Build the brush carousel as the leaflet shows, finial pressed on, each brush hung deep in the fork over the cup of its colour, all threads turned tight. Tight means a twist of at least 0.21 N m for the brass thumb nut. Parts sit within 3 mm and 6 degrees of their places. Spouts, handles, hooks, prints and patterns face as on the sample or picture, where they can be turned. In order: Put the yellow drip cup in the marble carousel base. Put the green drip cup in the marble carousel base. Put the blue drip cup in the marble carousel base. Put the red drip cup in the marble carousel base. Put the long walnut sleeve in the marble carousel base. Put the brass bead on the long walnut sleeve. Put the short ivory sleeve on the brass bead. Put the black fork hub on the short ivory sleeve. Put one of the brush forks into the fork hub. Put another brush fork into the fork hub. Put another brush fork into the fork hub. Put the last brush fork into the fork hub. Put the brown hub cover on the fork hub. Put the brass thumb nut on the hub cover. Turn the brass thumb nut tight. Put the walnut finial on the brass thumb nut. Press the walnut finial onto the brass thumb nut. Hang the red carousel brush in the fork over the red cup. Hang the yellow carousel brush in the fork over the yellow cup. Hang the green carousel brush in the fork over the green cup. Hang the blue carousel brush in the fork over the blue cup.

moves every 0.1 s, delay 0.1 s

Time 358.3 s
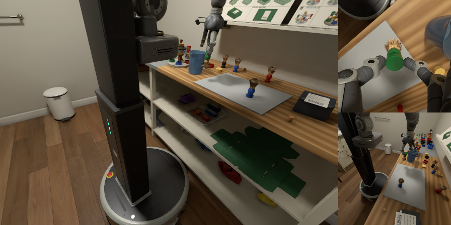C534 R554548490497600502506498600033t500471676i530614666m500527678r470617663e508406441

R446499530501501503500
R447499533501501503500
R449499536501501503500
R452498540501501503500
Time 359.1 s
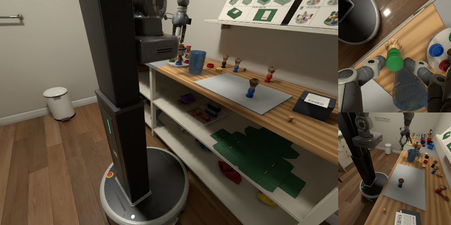C534 R510547523489599504510497599033t500471676i530614666m500527678r470617663e502409455

R473498557501501503500
R478499558501501503500
R484499560501501503500
R488499562502501503500
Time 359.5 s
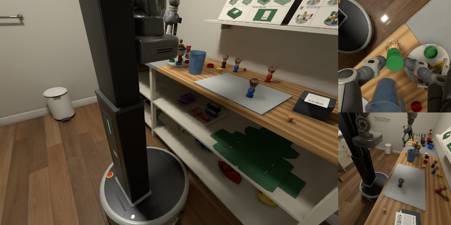C534 R498547548485599504512498599033t500471676i530614666m500527678r470617663e504417471

R492499562502501503500
R495499560502501503500
R498504550
R500510537501501501500
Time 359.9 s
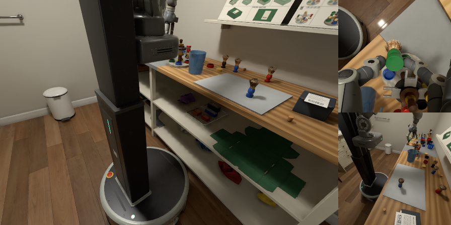C534 R494546575481598505513498599033t500471676i530614666m500527678r470617663e505431487

R506519519
R512524505
R516519498
R515510497
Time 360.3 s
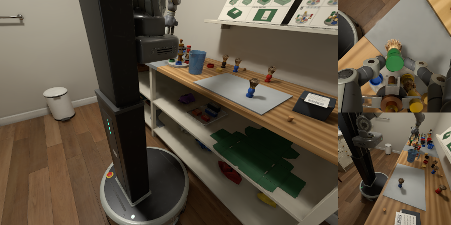C534 R497555582480598505514498599033t500471676i530614666m500527678r470617663e507438493

R509503498
R503501499501500500500
hold
hold
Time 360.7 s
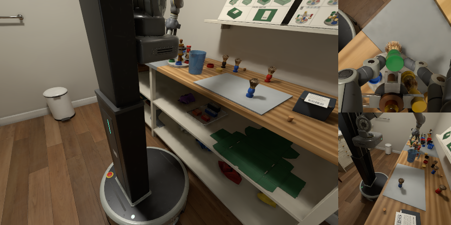C534 R500557582480598506514497599033t500471676i530614666m500527678r470617663e509438493

hold
hold
R500499499
hold
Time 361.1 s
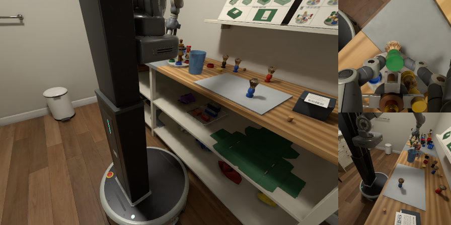C534 R500557582480598506514497599033t500471676i530614666m500527678r470617663e509438493

hold
hold
R501499499499500495500t500503499i500504497m500495498r500497502
R502499499499500491500i500502498m500494498r500494504
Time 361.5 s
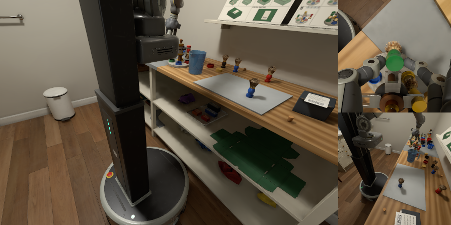C534 R500557582480598506514497599033t500471676i530614666m500527678r470617663e509438493

R500498499499500489500t500504499i500501499r500494504
R502499499499501489500i500499500r500495504
R505500499499501493500i500501499r500495503
R507501498500500497500r500495503
